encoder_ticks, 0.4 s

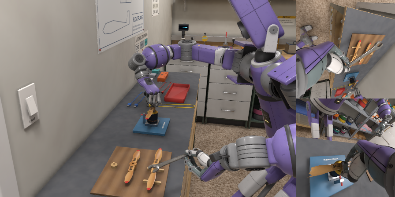R joints 122 57 -101 85 131 -86 -98, 462 -248 107, 1 1 -100, -52 85 0, 2, tips 18 35 106, 18 58 109, 7 45 63, -10 43 55. L joints 81 98 -71 122 -44 40 -70, 420 244 149, 43 -90 0, 0 0 100, 0, tips 16 -40 124, 24 -54 125, 6 -53 124, -10 -38 58. Torso joints 420. Base. Camera 623 916 583, -11 -93 -35, -99 12 1
3438,2697,896,3018,3533,1067,939,2,18,35,106,18,58,109,7,45,63,-10,43,55,2972,3159,1239,3434,1550,2499,1255,0,16,-40,124,24,-54,125,6,-53,124,-10,-38,58,420,0,0,2048

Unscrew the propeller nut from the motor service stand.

3450,2538,869,2948,3424,805,491,0,19,41,103,20,48,103,7,45,63,-10,43,55,2974,3160,1240,3436,1549,2499,1257,0,18,-64,113,21,-42,120,5,-42,118,-10,-38,58,419,0,0,2048
